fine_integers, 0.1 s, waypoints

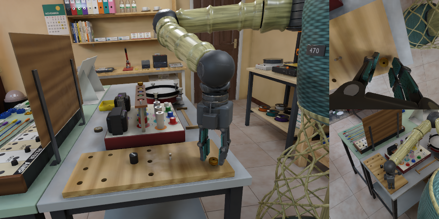R 493 54 55, -1 0 -100, -82 57 0, 37. Base. Camera 658 527 361, -7 -94 -33, -99 10 -6
49347,5402,5528,14528,-27769,25,3652,0,0,0

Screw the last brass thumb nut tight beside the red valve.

49374,5354,4046,14895,-27582,33,3653,0,0,-1
